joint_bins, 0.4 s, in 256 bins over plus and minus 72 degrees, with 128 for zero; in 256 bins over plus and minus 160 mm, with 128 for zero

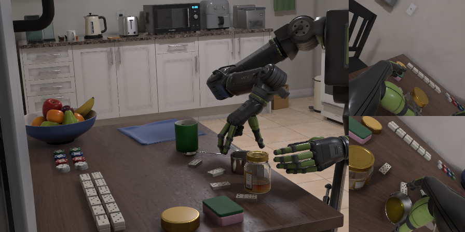R joints 26 56 -39 131 23 -109 92, 393 -312 74, 0 1 -100, 68 -73 -1, 96, tips 15 -13 123, 24 105 124, 7 107 125, -10 40 66, -21 39 60. L joints 47 18 -76 85 144 11 -16, 513 -154 117, 0 -98 -20, -99 2 -12, 96, tips 15 12 123, 21 -106 124, 4 -107 125, -13 -107 122, -28 -104 102. Torso joints 367. Camera 1690 157 507, -86 -46 -24, -46 89 -4

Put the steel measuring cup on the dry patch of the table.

124 127 125 124 123 133 129 255 128 128 128 128 128 128 128 128 128 128 128 128 128 128 128 128 128 128 128 128 128 128 255 128 128 128 128 128 128 128 128 128 128 128 128 128 128 128 128
